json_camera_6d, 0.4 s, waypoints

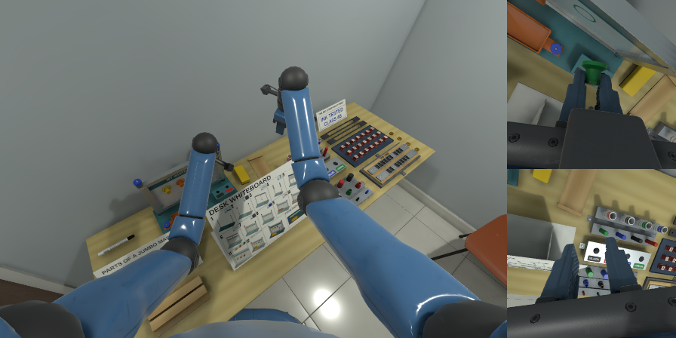R 106 -155 790, 0 36 93, 48 -82 32, 33. L -187 8 858, -18 36 91, 52 -75 40, 17. Base. Head 0 52. Camera 918, 0 -62 -78
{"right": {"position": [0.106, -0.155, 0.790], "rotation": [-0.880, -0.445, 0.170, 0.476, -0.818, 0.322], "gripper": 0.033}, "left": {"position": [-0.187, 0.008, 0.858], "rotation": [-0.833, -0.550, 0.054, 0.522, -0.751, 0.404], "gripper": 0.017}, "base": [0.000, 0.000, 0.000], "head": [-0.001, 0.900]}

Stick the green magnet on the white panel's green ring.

{"right": {"position": [0.106, -0.155, 0.790], "rotation": [-0.880, -0.445, 0.170, 0.476, -0.818, 0.322], "gripper": 0.033}, "left": {"position": [-0.225, 0.011, 0.847], "rotation": [-0.754, -0.656, 0.013, 0.575, -0.651, 0.495], "gripper": 0.009}, "base": [0.000, 0.000, 0.000], "head": [0.000, 0.902]}
